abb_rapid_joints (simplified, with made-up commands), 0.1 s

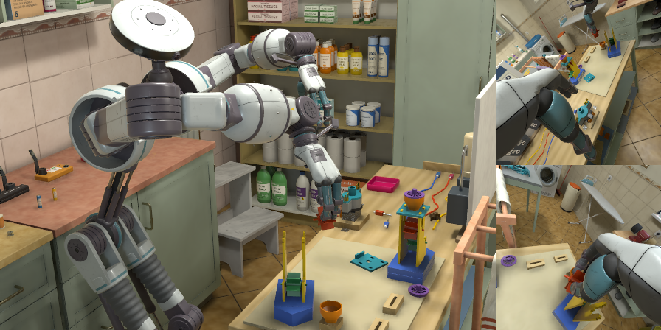R joints 141 43 -115 118 73 -93 124, 686 -194 1111, 3 4 -100, 62 -78 -1, 16, tips 22 38 152, 30 75 154, 6 75 154. L joints 96 97 -52 132 110 -66 -8, 470 362 1194, 0 0 -100, -72 70 -1, 119, tips 22 14 152, 30 -130 154, 6 -130 154. Torso joints 471. Camera 1132 -1714 1784, -38 87 -33, 92 38 -4
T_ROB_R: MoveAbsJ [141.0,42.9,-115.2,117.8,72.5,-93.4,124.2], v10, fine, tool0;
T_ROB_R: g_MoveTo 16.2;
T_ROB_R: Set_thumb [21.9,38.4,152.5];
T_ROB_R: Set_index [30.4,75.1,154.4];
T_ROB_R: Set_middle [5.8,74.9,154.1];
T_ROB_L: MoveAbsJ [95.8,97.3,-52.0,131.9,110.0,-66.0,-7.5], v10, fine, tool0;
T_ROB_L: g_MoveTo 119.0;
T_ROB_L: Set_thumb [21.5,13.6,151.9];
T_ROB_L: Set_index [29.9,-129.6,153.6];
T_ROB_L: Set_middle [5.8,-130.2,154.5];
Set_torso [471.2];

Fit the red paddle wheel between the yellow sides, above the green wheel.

T_ROB_R: MoveAbsJ [143.2,45.7,-115.0,121.5,78.8,-101.8,135.6], v400, fine, tool0;
T_ROB_R: g_MoveTo 1.4;
T_ROB_R: Set_thumb [22.8,49.4,149.3];
T_ROB_R: Set_index [29.8,67.5,151.2];
T_ROB_R: Set_middle [6.0,71.1,152.4];
T_ROB_L: MoveAbsJ [95.8,97.2,-52.0,131.9,109.8,-66.1,-7.4], v10, fine, tool0;
